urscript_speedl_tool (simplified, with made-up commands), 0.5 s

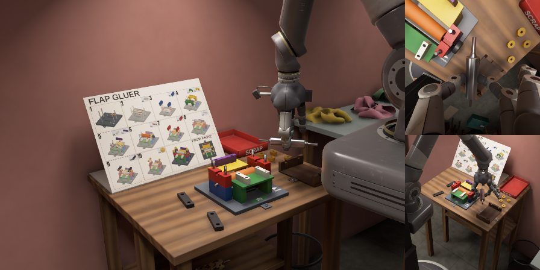R 233 417 1174, 2 100 4, 34 -5 94, 21, tips 0 -25 175, 30 104 172, 0 20 178, -30 103 173. Base. Camera 547, -1 32 95, 100 4 0

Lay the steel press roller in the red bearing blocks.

speedl(in_tool([0.195, -0.178, -0.028, 0.01, 0.07, -1.61]), a=5)
rq_move(244)
set_thumb([0.000, 0.000, 0.000])
set_index([0.000, -0.011, 0.004])
set_middle([0.000, 0.000, 0.000])
set_ring([0.000, -0.004, 0.000])
set_base([0.000, 0.000, 0.000])
